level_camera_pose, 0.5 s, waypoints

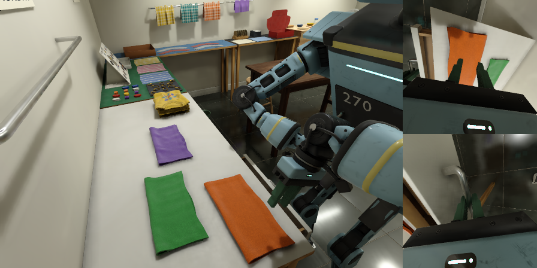R 259 657 530, -47 87 -16, 82 49 29, 12. L 173 447 336, -40 91 -15, -85 -43 -30, 33. Base. Camera 1349, -3 56 83, 100 5 0
R565664383453587484582549529012 L543612334460591485415457470033 B500500500

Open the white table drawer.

R568664384458589486585545529009
